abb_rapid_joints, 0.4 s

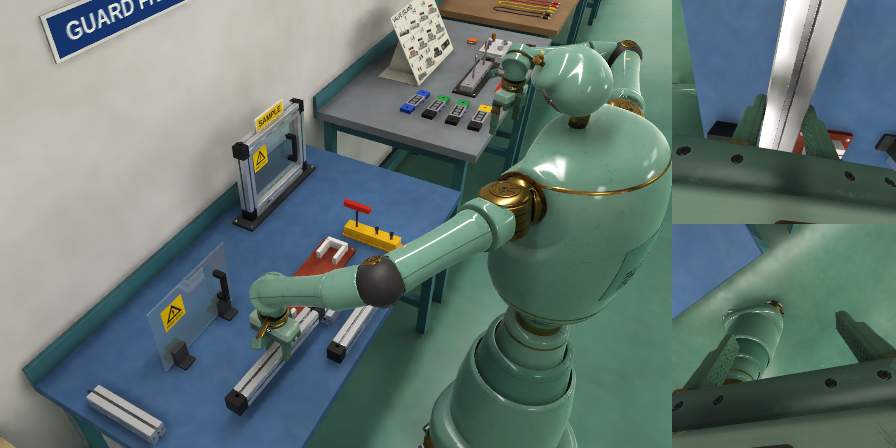R joints 118 69 -111 119 -116 105 -165, 403 -329 294, 0 0 -100, 0 -100 0, 110. L joints 86 85 -113 74 -99 68 -108, 342 637 97, -1 0 -100, 97 24 -1, 40. Torso joints 356. Base. Camera -346 1082 1201, 55 -51 -66, -68 -73 -1
T_ROB_R: MoveAbsJ [117.9,69.2,-110.5,118.6,-116.2,104.6,-165.0], vmax, fine, tool0;
T_ROB_R: g_MoveTo 110.0;
T_ROB_L: MoveAbsJ [85.9,84.9,-113.2,73.7,-99.4,68.4,-108.4], vmax, fine, tool0;
T_ROB_L: g_MoveTo 39.8;
Set_torso [356.2];
Set_base [0.0,0.0,0.0];

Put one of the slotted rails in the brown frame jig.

T_ROB_R: MoveAbsJ [118.4,69.4,-110.4,118.7,-116.1,105.0,-165.3], vmax, fine, tool0;
T_ROB_L: MoveAbsJ [92.8,77.9,-116.3,81.3,-105.1,71.8,-93.2], vmax, fine, tool0;
T_ROB_L: g_MoveTo 29.7;
Set_torso [353.8];
